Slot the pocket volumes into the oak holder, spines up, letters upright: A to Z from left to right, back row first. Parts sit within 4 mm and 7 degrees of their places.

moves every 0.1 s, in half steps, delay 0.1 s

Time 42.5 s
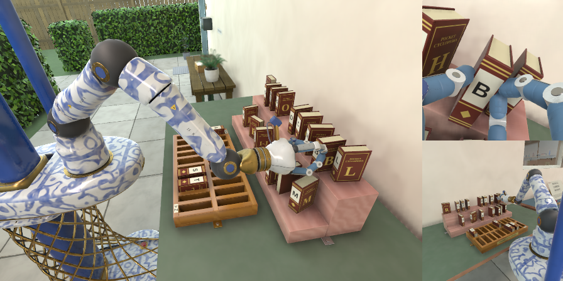C534 R565587361598508521521501402020t500473646i508511642m493511641e449526366

R440460524498512524500i500482495m501481495
R427456545498518535500t500525488m500481495
R422462569499522542500t500526488i501482496m499481496
R423470584502522548500i502482496m498481496
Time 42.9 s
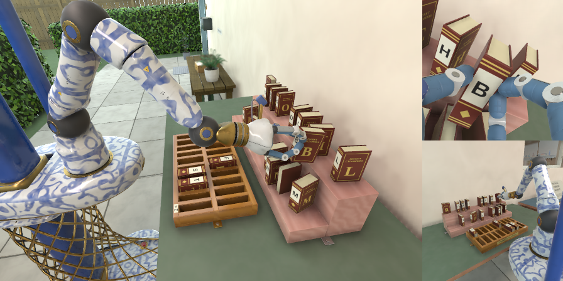C534 R551580367596528510509503400020t500472646i508510642m493510642e437509375

R427482597503518550500i503482496m497481496
R432492603504516551500
R436502607506512550500t500526488i504482496m496482496
R439508610506508547500
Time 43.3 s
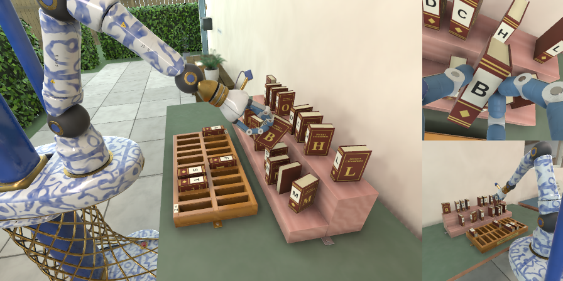C534 R535578388580560499494506400020t500472646i508510642m492510642e419494392

R443516612506502547500
R447524613509498547500e508502506
R450532610507494545500e525510504
R450536608506490547500e539516507
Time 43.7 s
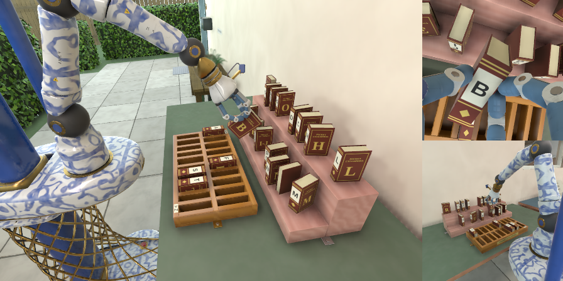C534 R522583412555583501491507401020t500472646i508510642m492510642e416493397

R453542608506486547500e555524509
R458550604504484545500
R462558599504480545500
R465564594503478547500
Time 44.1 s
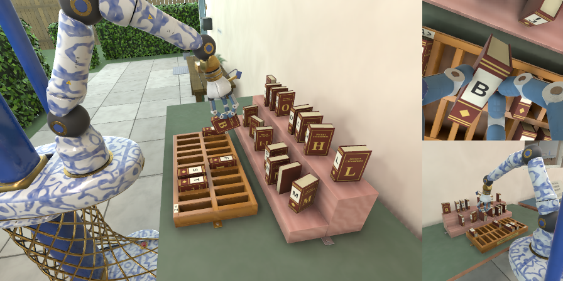C534 R510595438519598508500508400020t500472646i508510642m492510642e431500401

R471566574500480541500
R480562555499482534500
R488548531501488521500t500527487i505483497m496482497
R495534513501494510500
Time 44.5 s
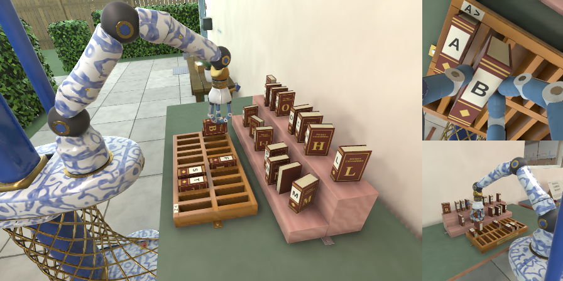C534 R504608450494599508511508401020t500472646i508510642m492510642e444510405

R497518503
R500506500
hold
hold
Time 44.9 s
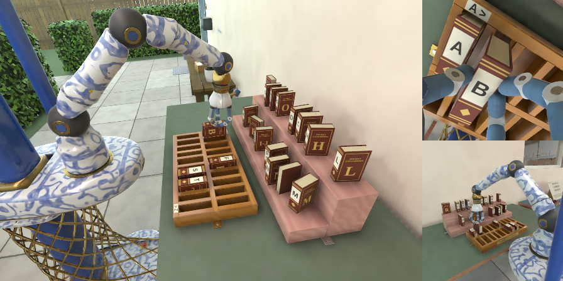C534 R504611451491599508512509401020t500472646i509510642m492510643e447514406

R500506497494502500500
R502516496490502501500
R501520499
R501522499
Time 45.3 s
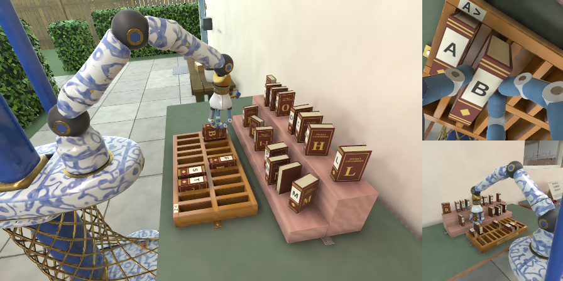C534 R504614450491599504511505401020t500472646i509510642m492510643e448515408

R500530497e513514496
R500540500t500520491i502490498m498489497e516518496
R500536500t500507498i501497500m500497500
R499526499t500499500i501500500m499500500
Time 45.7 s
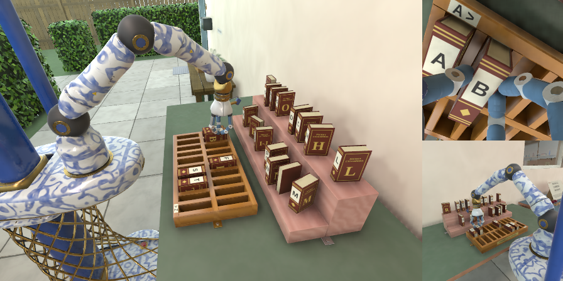C534 R504621450491599504511505401021t500472646i509510642m492510642e451518408

R499512499t500499500m499500500
Rt500499500i502500500m498500500
hold
R500500500
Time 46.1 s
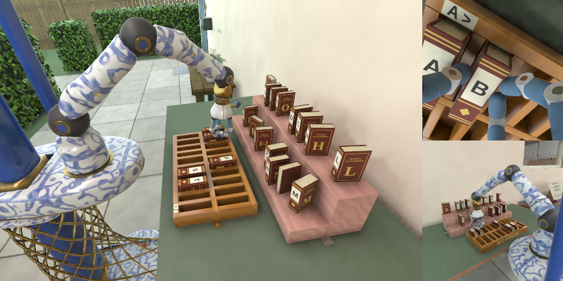C534 R504624450491600504511505401025t500469647i510511642m491511643e452519408

Rt500501499
Rt500497499i504502500m496502500
Ri505502500m495502500
R500498500t500497500i503501501
Rt500499500i505502501m495501501
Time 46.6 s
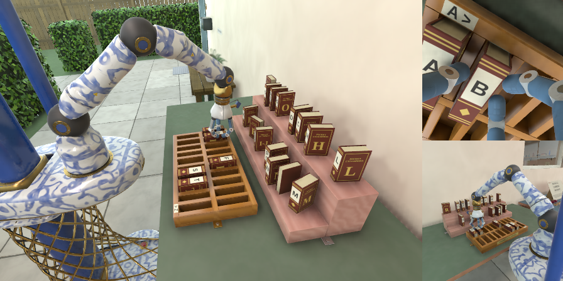C534 R504624450491600504511505401031t500466646i514513642m487513643e452519408

hold
R500498500i503501501m498501501
R500492500i507502502m493502502
R499482499500496497500i508502502m492502502
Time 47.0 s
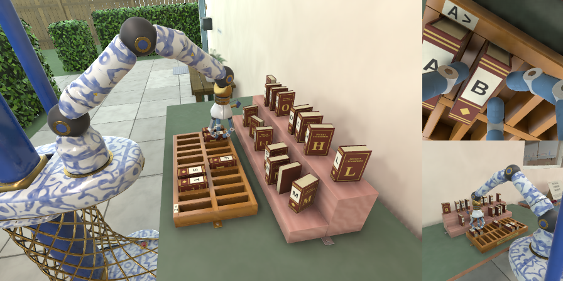C534 R504623450491600504511505401038t500466646i519514644m482514644e452519408

R500476500502486487500t500501500i507501502m492502502
R503470503505470476500t500503501i505501502
R508464506511456465500m497501501
R518458510518446455500
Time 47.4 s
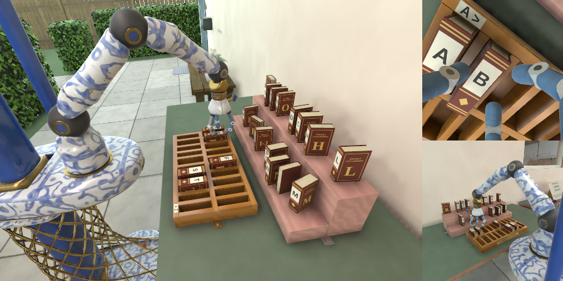C534 R505618450503600506528505404046t500467647i526516646m474516646e448514407

R532452516525446451500
R543446522531454451500
R552444528534466451500
R557442531538480453500
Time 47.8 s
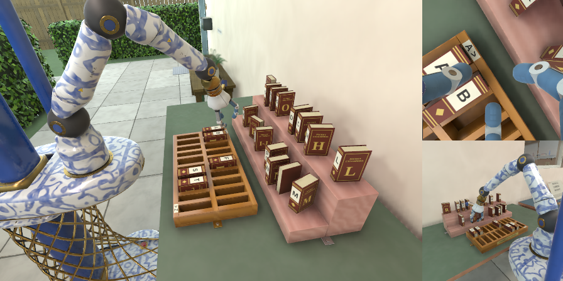C534 R515605456535587535565504424046t500469647i527516647m473516646e439505394

R561442533539498454500
R564446533539514454500
R560452537535526456500
R558454536531538457500
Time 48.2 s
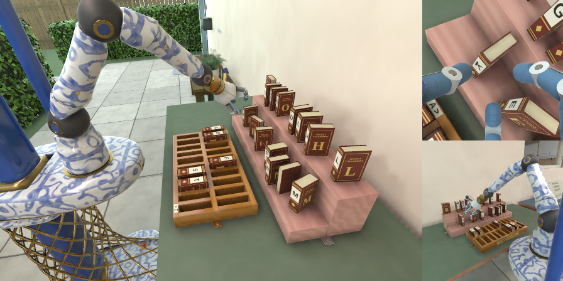C534 R528593463560562551563504423046t500469647i527516647m473516646e439506389

R556458533527544455500
R552464528521548455500
R545476521512548461500
R536486518508542468500
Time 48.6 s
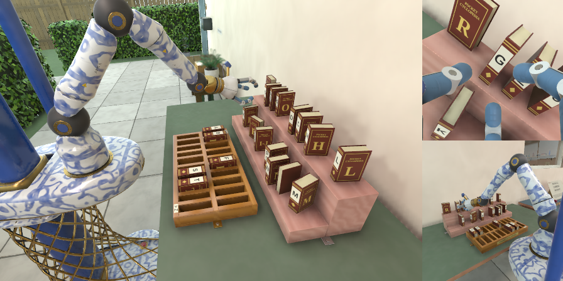C534 R540584470588529536537503407046t500469647i527516647m473516646e439506410

R527494513505532476500
R521502508503520486500
R514504503502510493500
hold
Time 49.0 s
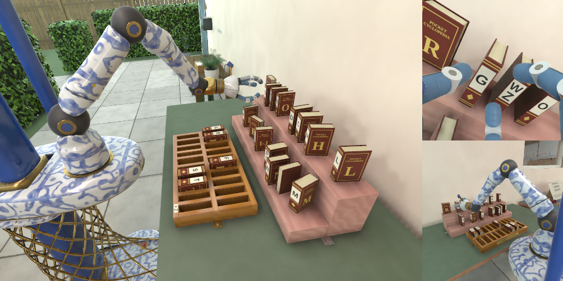C534 R546582472597515519519502402046t500469647i527516647m473516646e443513422

R501500501501502499500
hold
hold
R513506502500504500500
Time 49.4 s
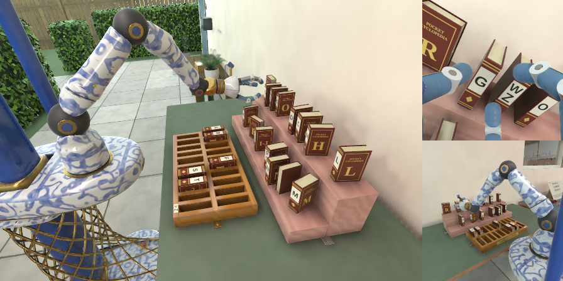C534 R546582472598514517517502402046t500469647i527516647m473516646e443514424

R527514502500506500500
R540520504
R542520501t500504500i498498500m502498500
R534516501t500509500i493495500m506496500
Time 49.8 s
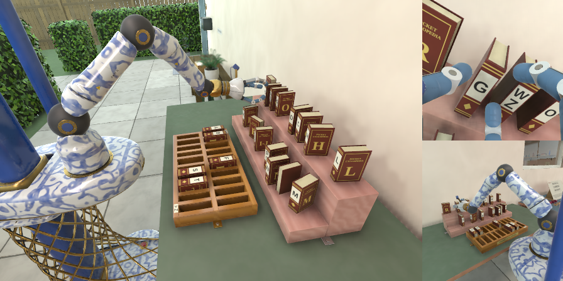C534 R554586472598514515515502401045t500470647i526516647m474516646e448520426

R520510501t500512500i490494500m510494500
R508504500t500506500i495497500
Rt500500499i500500499m504497500
Rt500507497i494495497m504496498
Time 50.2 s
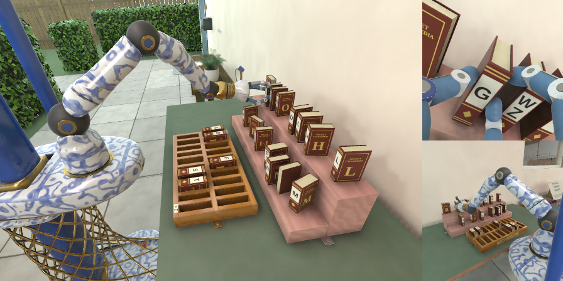C534 R557587472598514515515502401032t500475648i521513647m481513647e450522426

Rt500516494i485490493m512491493
Rt500523490i477485487m521486487
Rt500526487i477483485m522483485
Ri486484489m514484489
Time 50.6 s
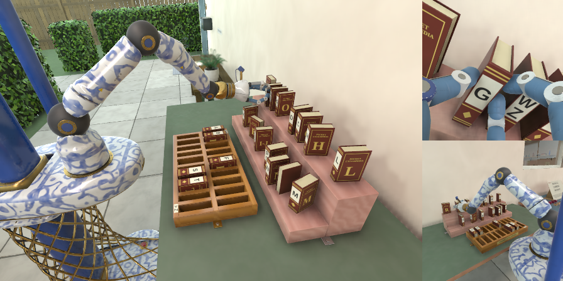C534 R557587472598514515515502401019t500477647i509512643m491512643e450522426

R493496498t500522489i489486491m511487491
R484492498500498503500t500521491i491487493m508488493
R468482498498494507500t500519491i493488494m507489494
R453472494498490513500t500519492i494488494m506489495
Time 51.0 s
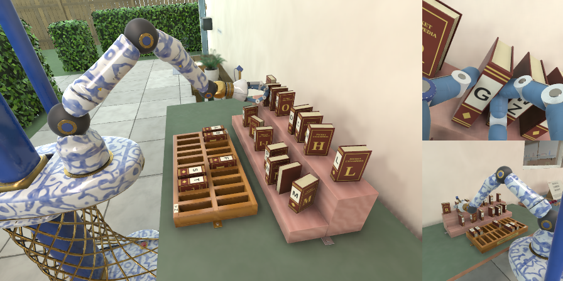C534 R553586472597516517517502401017t500477647i506512642m493512642e447519424

R441460487495480524500t500518492i495489495m505490495
R434452480492470535500t500517493m504490496
R433452464489464544500i496490496
R436458447485462548500t500516493i497490496m503491496
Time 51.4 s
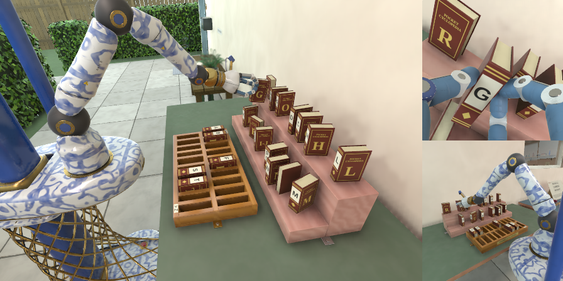C534 R539577468585539534536502407017t500477647i506511642m493511642e433502411

R444470426479466550500m503491497
R450480410476474550500
R455492400475482549500
R459504396476488547500
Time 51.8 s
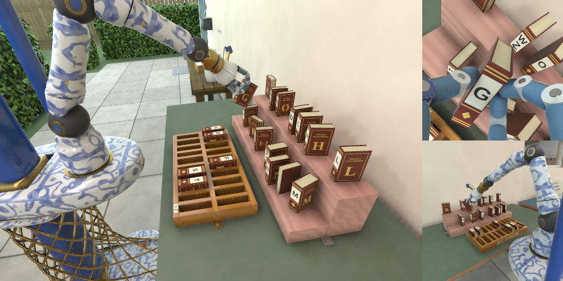C534 R528574453561569539552503414017t500477647i506512642m492512642e424496398

R465516396476496545500e503502477
R469528392476504545500
R472538392478514543500i498491497
R475546395479518542500
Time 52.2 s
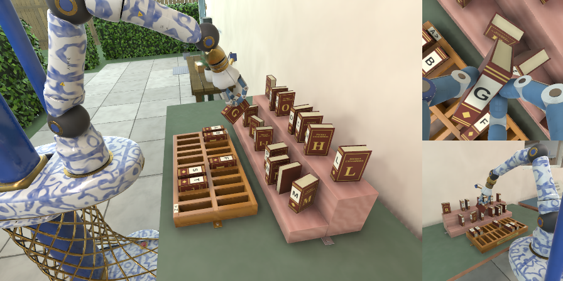C534 R520580429534590526551505414017t500477647i506512642m492512642e423496393

R480556398481522540500
R483564401483528541500
R484574408485530542500
R487578416488530539500
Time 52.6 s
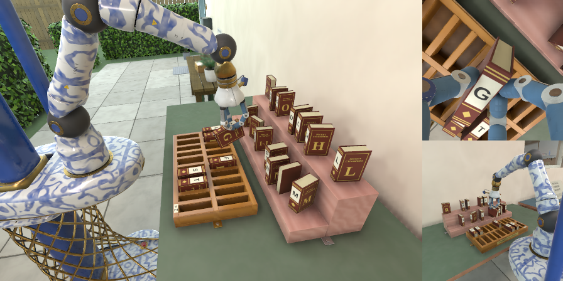C534 R514595404504600508529507405017t500477647i507512642m492512643e436504390

R492576436491528534500
R496566457494522525500
R496548479497512514500
R497532491
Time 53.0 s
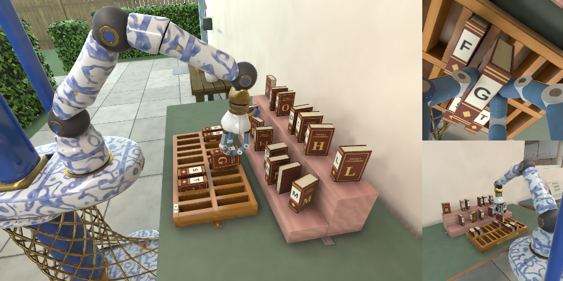C534 R512609394486599505513506401017t500477647i507512642m492512643e445512388

R499514499499500501500
hold
hold
hold
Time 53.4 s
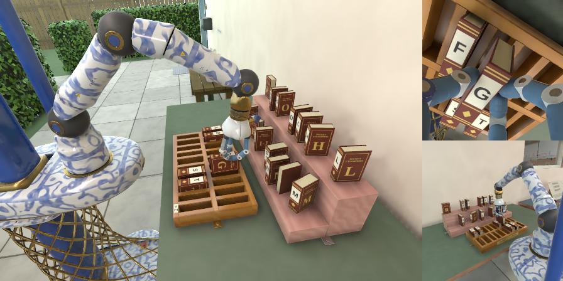C534 R512612394485599504512506401017t500477647i507512642m492512643e448514388

hold
R501510499504500502500
R501520499507500504500
R501522499506500503500
R500522500e507512487
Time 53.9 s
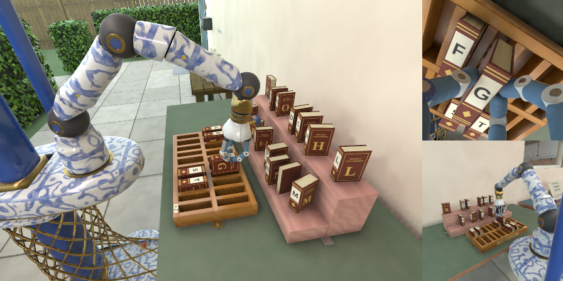C534 R512614394483598507512509401017t500477647i507512643m492512643e450517386

R499530499
R499538499t500512495i497495497m503494497
R500536500t500504498i499498499m501498499
R500526500t500499500i501500500m499500500
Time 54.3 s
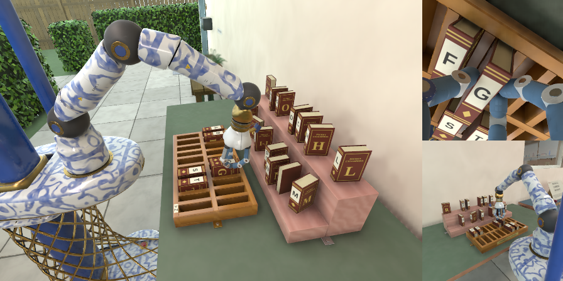C534 R512622394483598508512510401018t500477647i507512642m492512643e452520385

R500514500t500499500i501500500m499500500
R500504500t500499500i502501500m498501500
Rt500499499i502501500m498501500
Ri502501500m498501500
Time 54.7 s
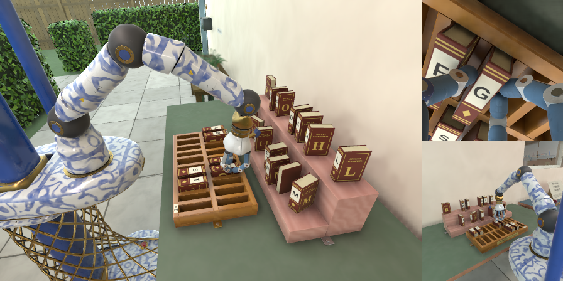C534 R512625394483598508512510401021t500474648i508513642m491513643e453521385

Rt500498499i502501500m498501500
Rt500497500i509502502m492502502
Rt500498500i511501503m490501503
Ri511500503m490500503
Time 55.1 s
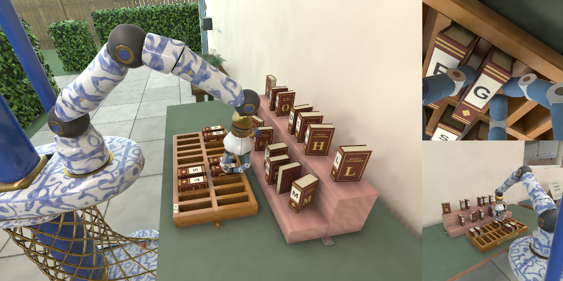C534 R512625394483598508512510401029t500472647i514514643m486514644e453521385

R500498500i507500502m493500502
Rt500501500i504500501
R500496500t500498500i505501501m495501501
R500486500500502497500
